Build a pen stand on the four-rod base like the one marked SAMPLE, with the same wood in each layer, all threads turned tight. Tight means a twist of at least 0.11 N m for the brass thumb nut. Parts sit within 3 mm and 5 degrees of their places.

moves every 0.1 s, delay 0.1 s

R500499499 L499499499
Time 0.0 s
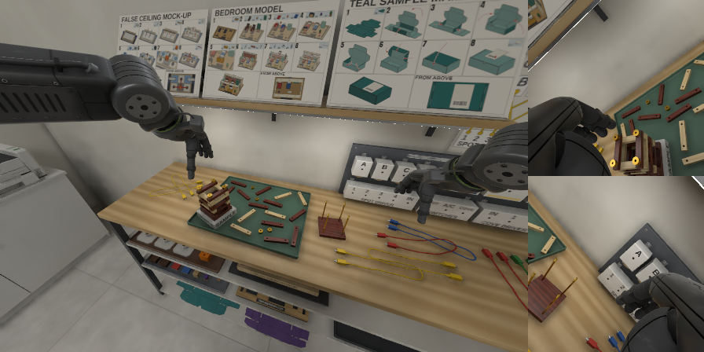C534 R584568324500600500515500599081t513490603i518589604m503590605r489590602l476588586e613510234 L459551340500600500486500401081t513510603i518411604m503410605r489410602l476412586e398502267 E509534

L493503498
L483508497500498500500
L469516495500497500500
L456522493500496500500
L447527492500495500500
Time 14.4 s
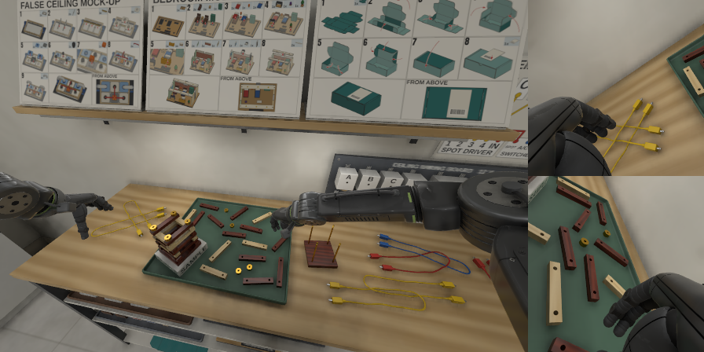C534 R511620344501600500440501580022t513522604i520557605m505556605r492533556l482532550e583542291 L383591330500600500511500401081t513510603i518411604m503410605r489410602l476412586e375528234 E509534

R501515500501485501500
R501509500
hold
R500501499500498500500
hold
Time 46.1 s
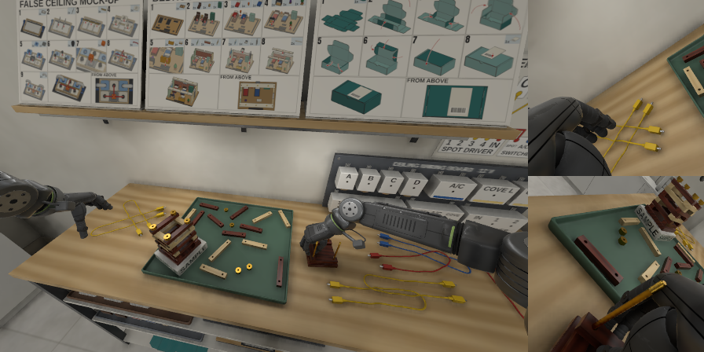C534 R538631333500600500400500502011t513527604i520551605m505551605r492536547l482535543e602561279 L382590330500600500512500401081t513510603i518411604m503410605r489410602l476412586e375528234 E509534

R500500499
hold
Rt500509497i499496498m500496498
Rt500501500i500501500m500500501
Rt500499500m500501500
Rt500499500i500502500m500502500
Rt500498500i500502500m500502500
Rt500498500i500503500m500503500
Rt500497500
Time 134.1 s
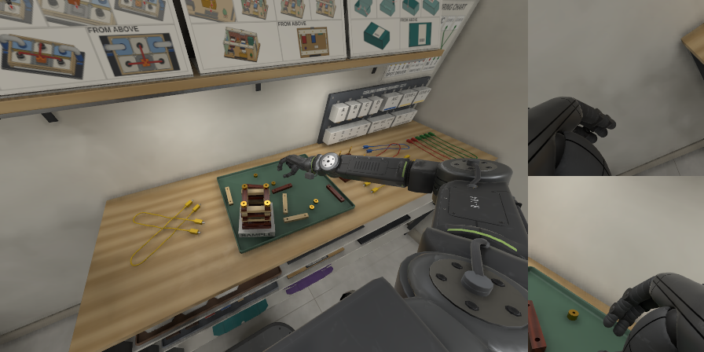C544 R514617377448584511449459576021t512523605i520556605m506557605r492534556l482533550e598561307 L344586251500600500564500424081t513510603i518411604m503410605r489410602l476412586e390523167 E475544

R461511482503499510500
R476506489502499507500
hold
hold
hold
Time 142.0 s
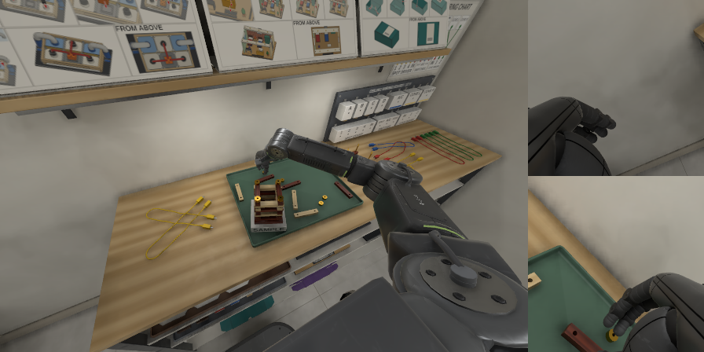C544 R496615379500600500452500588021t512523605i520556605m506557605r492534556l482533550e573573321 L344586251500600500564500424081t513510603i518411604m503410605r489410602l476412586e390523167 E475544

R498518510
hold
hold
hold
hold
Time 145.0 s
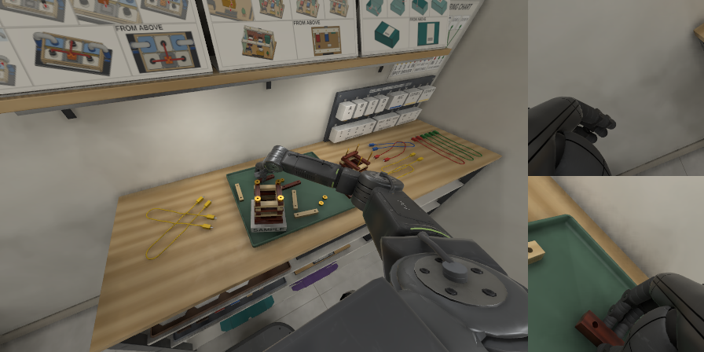C544 R495632384500600500452500588011t513529604i520552605m506552605r492534552l483533547e568580320 L344586251500600500564500424081t513510603i518411604m503410605r489410602l476412586e390523167 E475544

R501497500
R504487500t501517494r500500498l500501498
R511477501
R528473502
R546474504500499500500r500501498l500501498e535480492
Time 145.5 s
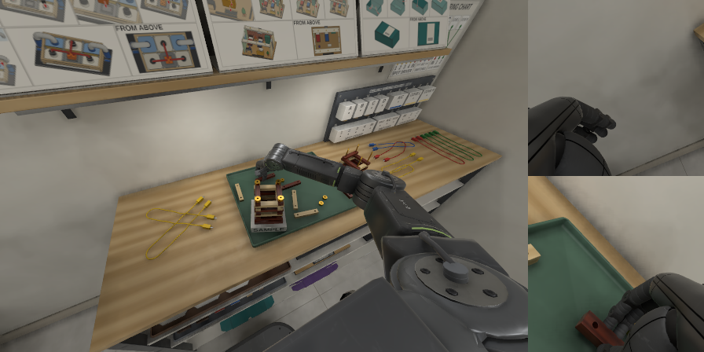C544 R497629384501600500453500588011t513528604i519552605m505552605r492534550l482534544e570579320 L344586251500600500564500424081t513510603i518411604m503410605r489410602l476412586e390523167 E475544

R560477505e542476488
R566479506e543477484
R567479506500499500500
R567480506
R567479507500499500500r500501499
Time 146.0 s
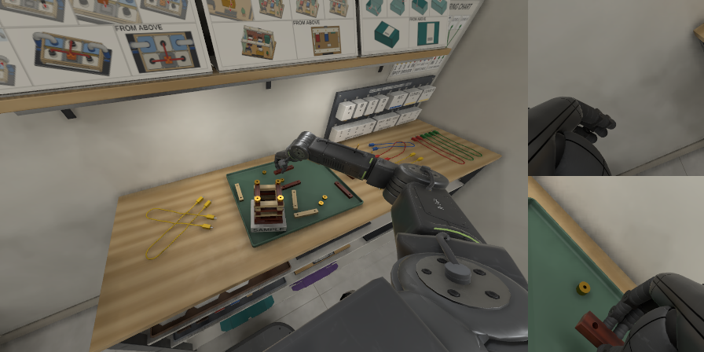C544 R518619386501600501452500588011t512528604i519552605m505552605r492534548l482535543e585570315 L344586251500600500564500423081t513510603i518411604m503410605r489410602l476412586e390523167 E475544

R568479507
R568480506500499500500
R567480506
R567480506500499500500
R567479507
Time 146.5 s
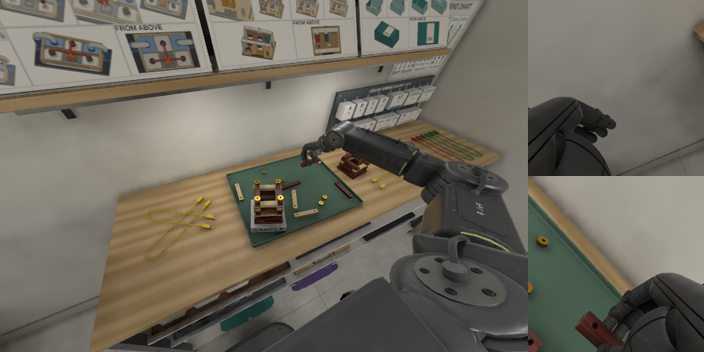C544 R546611389500600501450499587011t512528604i519552605m505552605r492535547l482535542e598562307 L344586251500600500564500423081t513510603i518411604m503410605r489410602l476412586e390523167 E475544

R567479506499499500500
R567479506
R568481506500499500500
R568483506
R569485506500499500500
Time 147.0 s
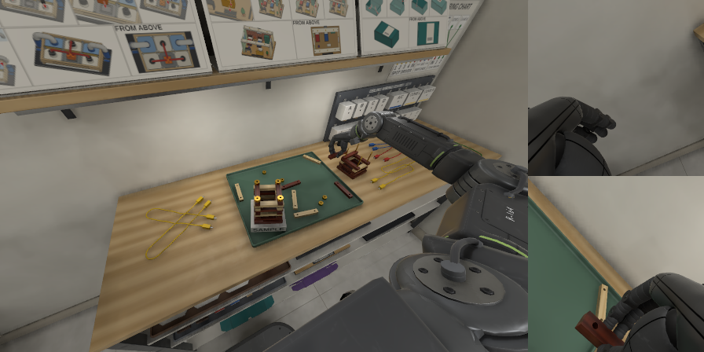C544 R573603392500600500449500586011t512528604i519552605m505552605r492535547l482535542e604557301 L344586251500600500564500423081t513510603i518411604m503410605r489410602l476412586e390523167 E475544

R567487506
R558490505
R546494504500499499500
R529497502
hold
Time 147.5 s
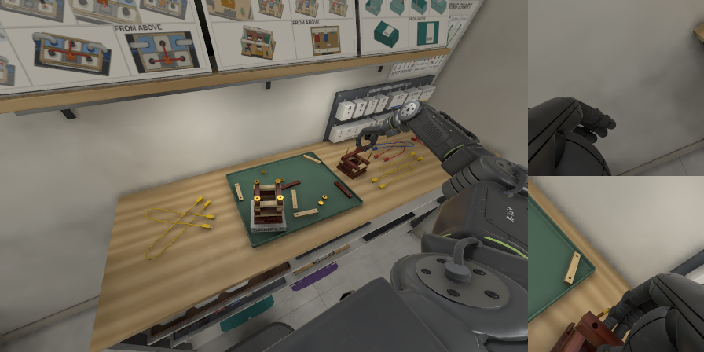C544 R599598395499600500448500585011t512528604i519552605m505552605r492535547l482535542e602557304 L344586251500600500564500423081t513510603i518411604m503410605r489410602l476412586e389523167 E475544

hold
hold
hold
Rt500517494i499492498r499501500
hold
hold
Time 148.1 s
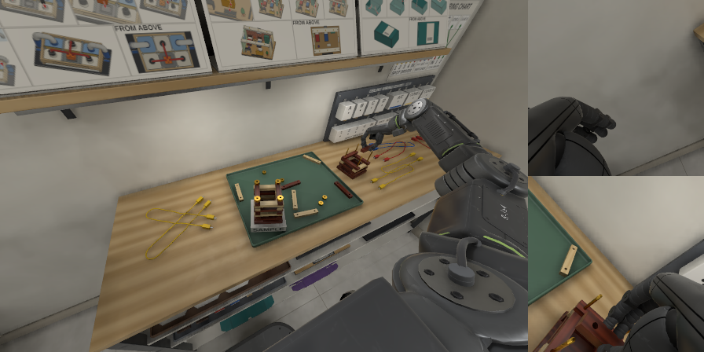C544 R602598396500600500448500585011t512528604i519552605m505552605r492535547l482535542e600557305 L344586251500600500564500424081t513510603i518411604m503410605r489410602l476412586e390523167 E475544

R499499498
hold
hold
hold
R501506497501502500500
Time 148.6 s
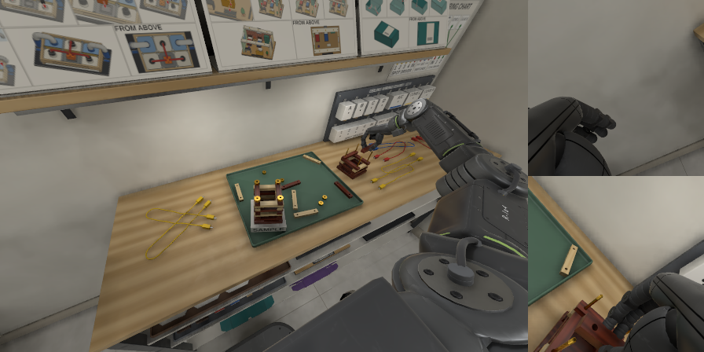C544 R602598395500600500448500585011t511528604i519551605m505552605r491536547l482535542e601557305 L344586251500600500564500424081t513510603i518411604m503410605r489410602l476412586e390523167 E475544

R501513496501503500500
R501516496500503500500
R501513497500502501500
R501510498
R500508499t503517494
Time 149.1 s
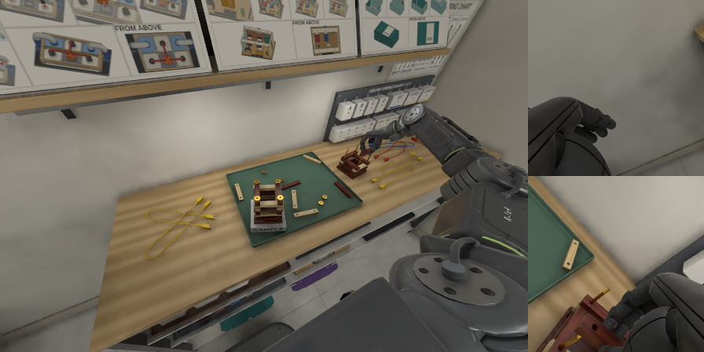C544 R602603395500600500450500587011t511528604i519551605m505552605r491536547l482535542e602558303 L344586251500600500564500424081t513510603i518411604m503410605r489410602l476412586e389523167 E475544

R500505499
hold
hold
hold
R500506499
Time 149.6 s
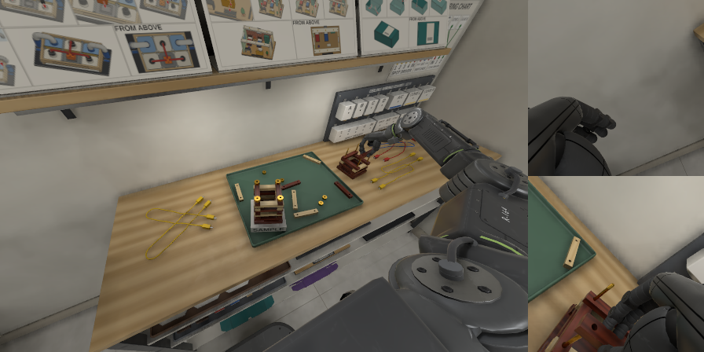C544 R602605395500600500451500587011t512528604i519551605m505552605r491536547l482535542e602559303 L344586251500600500564500423081t513510603i518411604m503410605r489410602l476412586e390523167 E475544

R500513499
R500523499e497505502
R500529499e496506503
R500529499
R500524499
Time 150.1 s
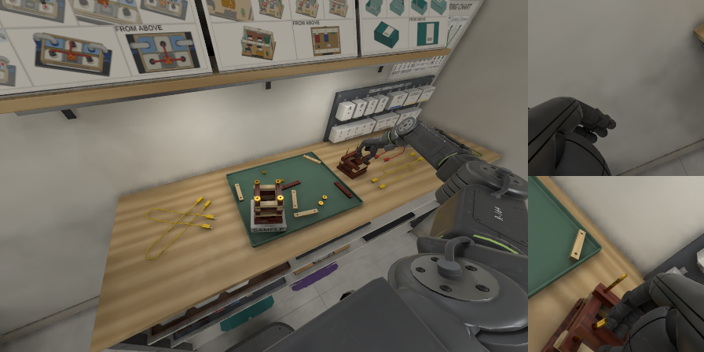C544 R602613395500600500451500587011t512528604i519551605m505552605r491536547l482535542e601560304 L344586251500600500564500423081t513510603i518411604m503410605r489410602l476412586e390523167 E475544

R500514498
hold
R500502498500500499500
R500500499
hold
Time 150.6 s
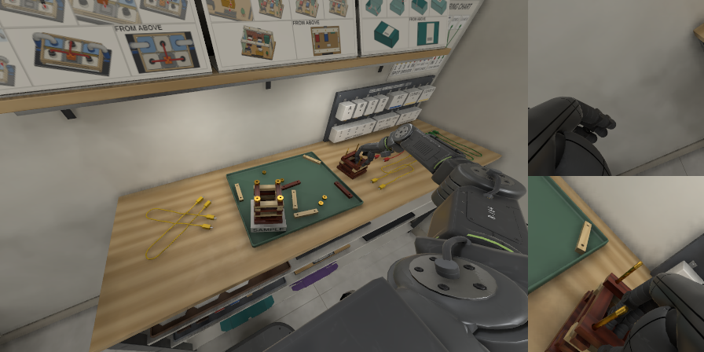C544 R602618394500600500451500587011t512528604i519551605m505552605r491536547l482535542e601562304 L344586251500600500564500424081t513510603i518411604m503410605r489410602l476412586e390523167 E475544

hold
Rt501509497i500496498m500496498
Rt500501500i500500501m500499500
Rt500499500i500501500m500501500
Rt500498500i500502500m500502500
Rt500498500i500502500m500502500
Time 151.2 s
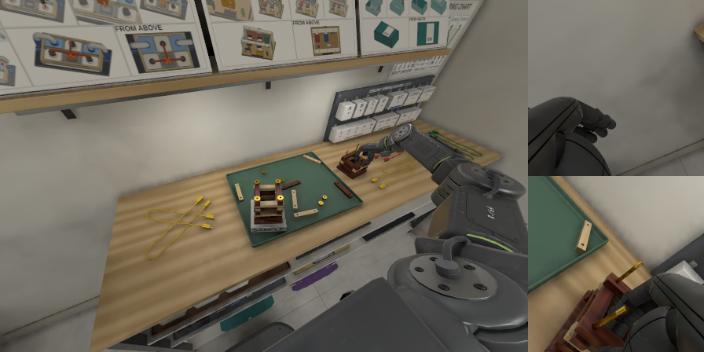C544 R602618395500600500451500587014t512526604i520552606m505553605r491536547l482535542e601562304 L344586251500600500564500424081t513510603i518411604m503410605r489410602l476412586e390523167 E475544

Rt500498500i500503500m500503500
Rt500498500
Rt501498500r500499504l500499503
Rt501498500i500501500r500499503
Rr500498506l501498505
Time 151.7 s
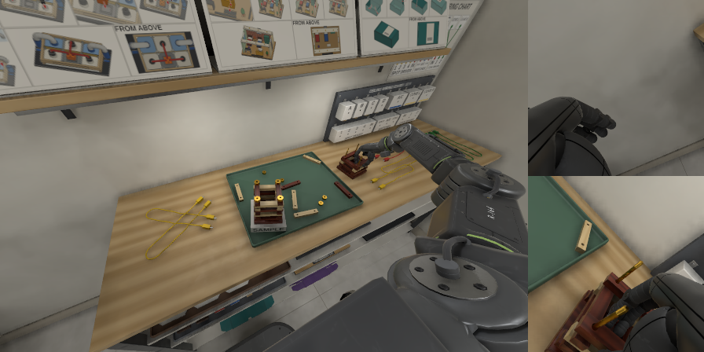C544 R602618395500600500451500587020t512524604i520556605m505556605r491536548l482535543e600562304 L344586251500600500564500423081t513510603i518411604m503410605r489410602l476412586e389523167 E475544

Rr500500503l500499502
Rr500500503
R500492499r500500502l500500501
R500480499
R499464499
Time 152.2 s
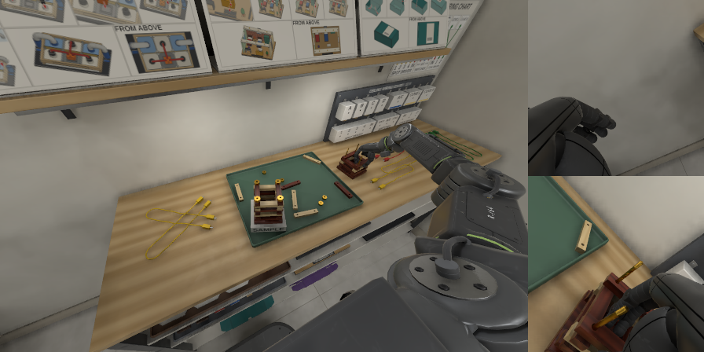C544 R602618395500600500451500587021t512522604i520556605m505556605r491534553l481533547e601562304 L344586251500600500564500424081t513510603i518411604m503410605r489410602l476412586e389523167 E475544

R498449499500501500500r500500501l501500501
R491449499500506500500l501500501
R480464500500513500500l500500501
R470482500500519501500l500500502
R464495501501522501500
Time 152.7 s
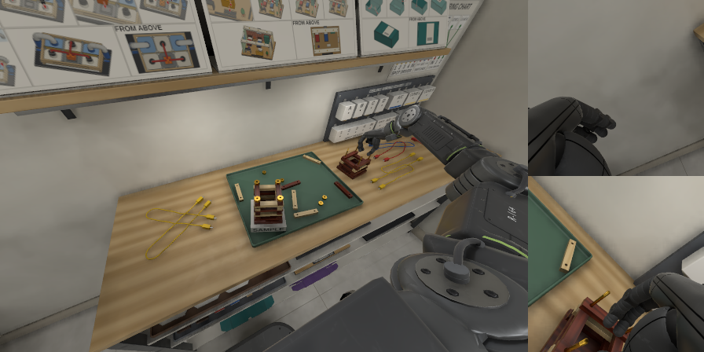C544 R600601395501600500456501590021t512522604i520556605m505556605r491534555l482533549e604556302 L344586251500600500564500424081t513510603i518411604m503410605r489410602l476412586e389523167 E475544

R462502501501523501500
R461504501501523501500
R461505501500523501500
R461505502500523500500
R461505502500524500500
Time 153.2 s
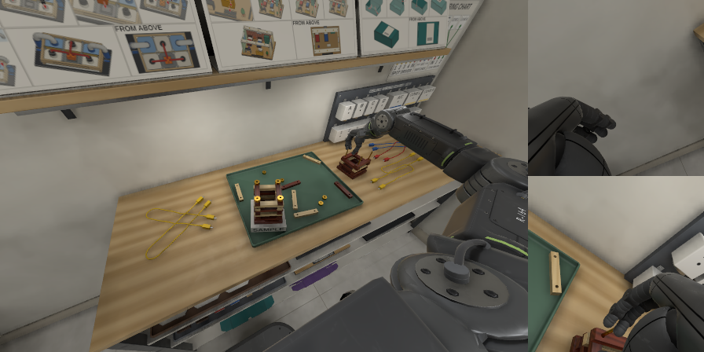C544 R585601395501600500486500599021t512522604i520556605m505556605r491534555l482533550e605555300 L344586251500600500564500424081t513510603i518411604m503410605r489410602l476412586e389523167 E475544

R462505502501524500500
R462505502501524500500
R462506501501524500500
R461506501500524500500
R461506501500524500500
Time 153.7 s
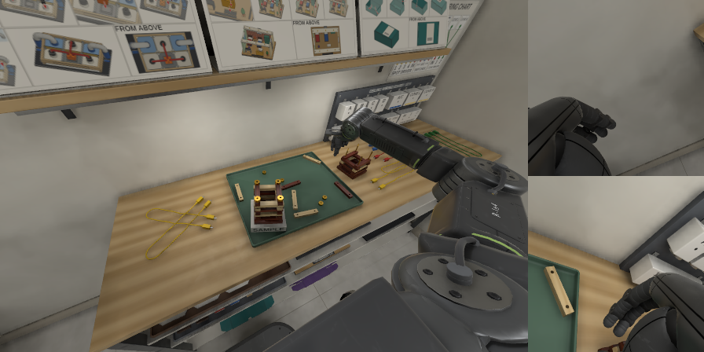C544 R569604396501600500520500598021t512522604i520556605m505556605r491534555l482533550e599560306 L344586251500600500564500424081t513510603i518411604m503410605r489410602l476412586e390523167 E475544

R461505501500523500500e469509525
R461506501500523500500e468497526
R464505501500521500500e469479527
R471504501500518500500e472471524
R481501501501513499500e479474517
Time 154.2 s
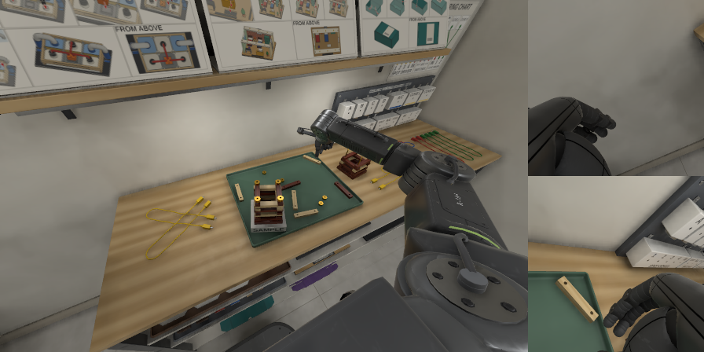C544 R553607397500600499550501586021t512522604i520556605m505556605r491534555l482533550e587561316 L344586251500600500564500424081t513510603i518411604m503410605r489410602l476412586e390523167 E475544

R492499500501508499500
hold
hold
hold
hold
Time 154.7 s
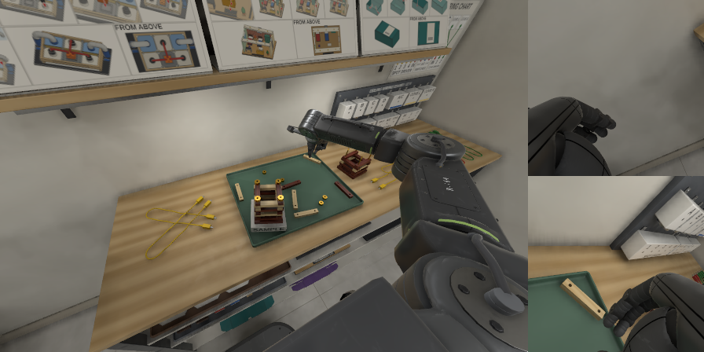C544 R548607397501600500560499580021t512522604i520556605m505556605r491534555l482533550e582554320 L344585251500600500564500424081t513510603i518411604m503410605r489410602l476412586e390523167 E475544

B500499500
B500490500
B500477500
B500467500
B500466500
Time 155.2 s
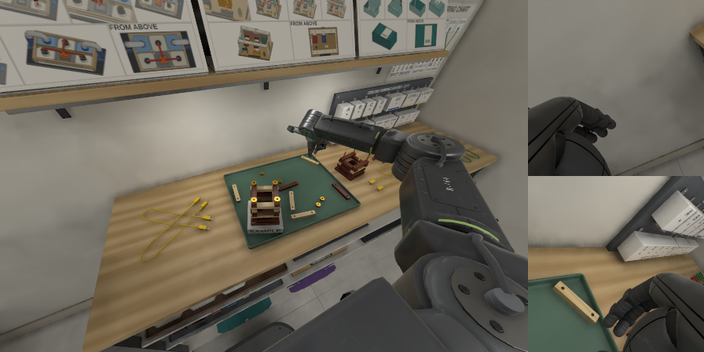C544 R549606398502600500560499580021t512522604i520556605m505556605r491534555l482533550e583554320 L345586251500600500564500423081t513510603i518411604m503410605r489410602l476412586e390523167 E475544

B500475500
R497498498500500500500
hold
hold
hold
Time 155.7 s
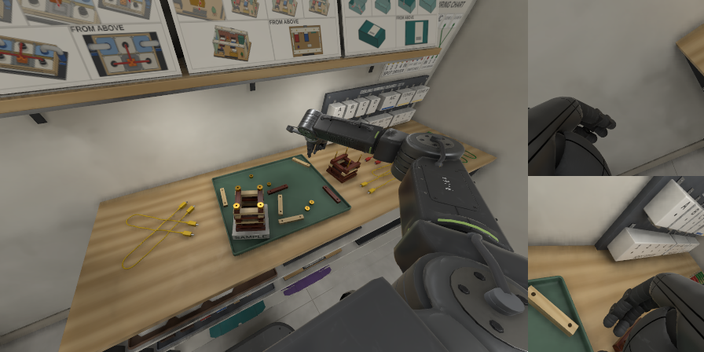C544 R547607397501600500560500580021t512522604i520556605m505556605r491534555l482533550e582554320 L343586251500600500565500424081t513510603i518411604m503410605r489410602l476412586e390523167 E475544

hold
hold
hold
hold
hold
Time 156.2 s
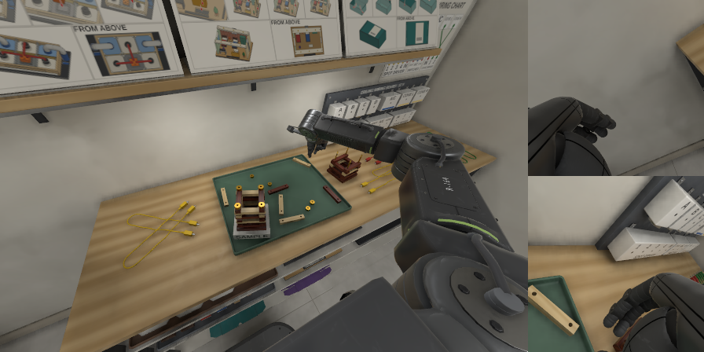C544 R548607397501600499560500580021t512522604i520556605m505556605r491534555l482533550e582554320 L344585251500600500564500424081t513510603i518411604m503410605r489410602l476412586e390523167 E475544

hold
hold
R498509510e487499508
R493518521e475502513
R488528534e458509520
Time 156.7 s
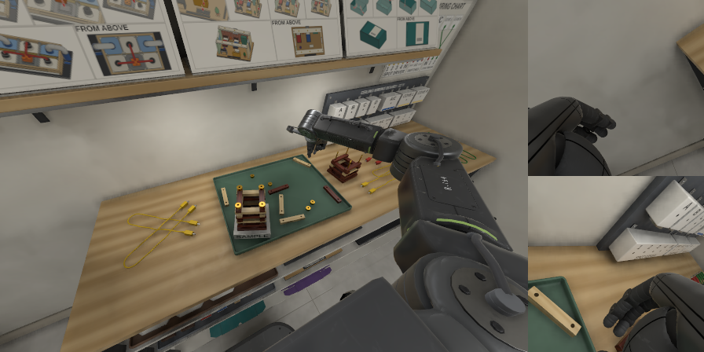C544 R547608399501600499560500580021t512522604i520556605m505556605r491534555l482533550e581554321 L344585251500600500564500424081t513510603i518411604m503410605r489410602l476412586e390523167 E475544

R484535542e444517521
R485534541
R487529534
R492519521
hold
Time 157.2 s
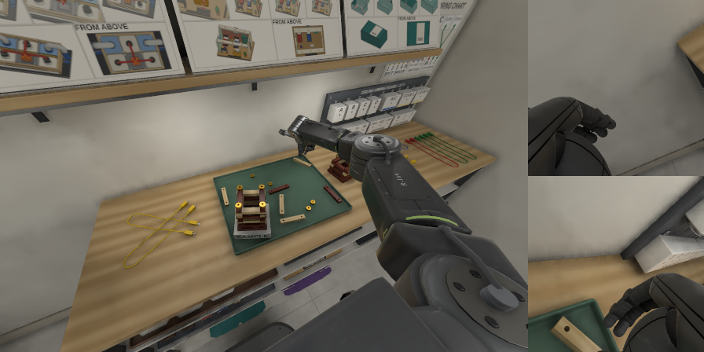C544 R542621414501600498560501580021t512522604i520556605m505556605r491534555l482533550e562559328 L344585251500600500564500424081t513510603i518411604m503410605r489410602l476412586e390523166 E475544

hold
hold
hold
hold
hold
R501510499
